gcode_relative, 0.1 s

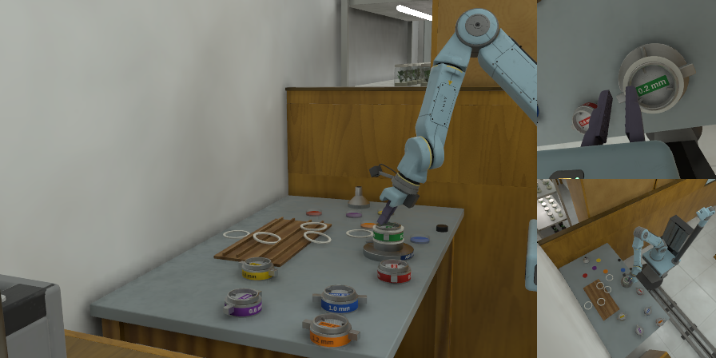R 518 69 105, 47 5 -88, -12 -99 -12, 19. Base. Camera 182 1540 505, 40 -90 -19, -91 -40 -2

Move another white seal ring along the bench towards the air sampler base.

G91 G1 X11.4 Y-2.0 Z7.9 A-0.2 B-0.4 C0.0 S19.0
